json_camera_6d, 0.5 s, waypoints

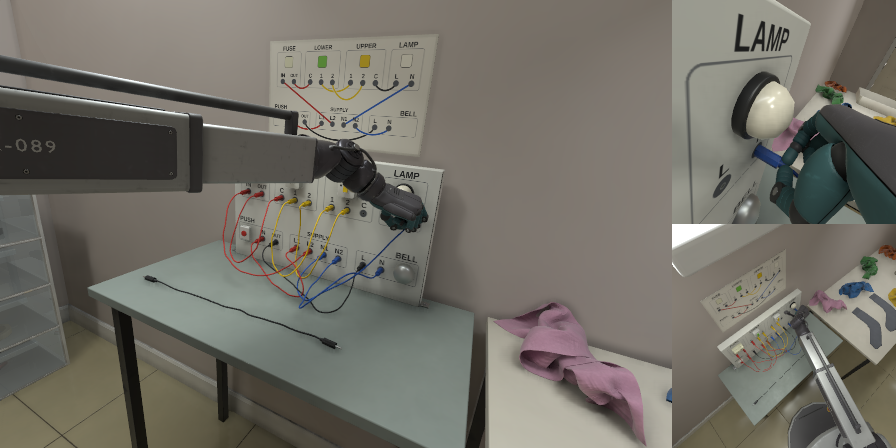R 165 16 712, 22 78 59, 95 -4 -31, 0, tips 17 40 103, 20 54 102, 7 32 70, -8 28 65, -17 31 57. Base. Camera 1191, 8 -95 -29
{"arm": {"position": [0.165, 0.016, 0.712], "rotation": [0.217, -0.629, 0.746, 0.951, -0.037, -0.308], "gripper": 0.000, "thumb": [0.017, 0.040, 0.103], "index": [0.020, 0.054, 0.102], "middle": [0.007, 0.032, 0.070], "ring": [-0.008, 0.028, 0.065], "little": [-0.017, 0.031, 0.057]}, "base": [0.000, 0.000, 0.000]}

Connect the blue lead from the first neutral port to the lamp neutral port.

{"arm": {"position": [0.160, 0.015, 0.706], "rotation": [0.217, -0.630, 0.746, 0.951, -0.037, -0.308], "gripper": 0.006, "thumb": [0.017, 0.028, 0.105], "index": [0.017, 0.067, 0.105], "middle": [0.007, 0.034, 0.082], "ring": [-0.009, 0.031, 0.077], "little": [-0.018, 0.032, 0.070]}, "base": [0.000, 0.000, 0.001]}
